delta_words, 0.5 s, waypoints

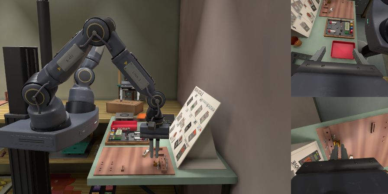R 38 399 860, 0 100 0, -100 0 7, 9. L -93 284 1374, 3 71 -71, -100 0 -3, 90. Base. Camera 443, 0 19 98, 100 -1 0

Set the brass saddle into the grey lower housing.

R down 27 near 1 ccw 1 open 1 L right 0 B500500500
